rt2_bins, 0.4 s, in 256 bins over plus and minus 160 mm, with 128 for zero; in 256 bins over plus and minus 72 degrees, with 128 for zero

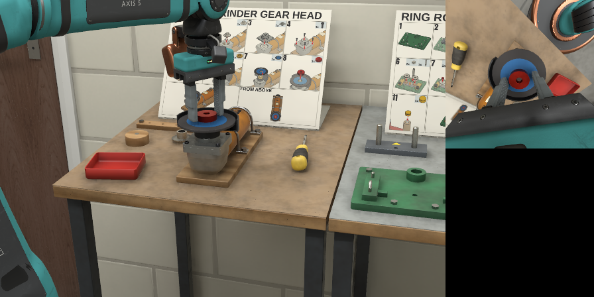R 370 -255 140, 0 0 -100, -60 80 0, 50. Camera -780 -347 532, 92 5 -38, 4 -100 -3

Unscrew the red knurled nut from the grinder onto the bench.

0 128 128 128 127 128 44 138
